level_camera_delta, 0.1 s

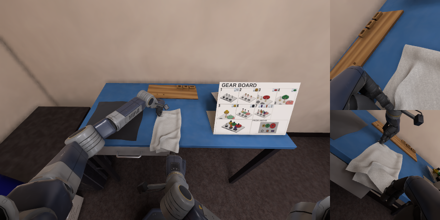R 26 584 203, 1 99 17, 6 -17 98, 54, tips 15 12 124, 24 81 125, 7 81 125, -10 40 66, -21 39 60. L -31 609 561, 0 100 0, -46 0 -89, 0, tips 17 -31 124, 18 -42 122, 6 -45 63, -10 -43 56, -22 -42 51. Base. Head 0 46. Camera 1477, 0 72 70, 100 0 0

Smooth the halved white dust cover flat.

R487506511515497500501t500500500i500500500m500500500r500499500l500500500 L500500500500500500501t501483494i503514493m500500500r500500500l501501501
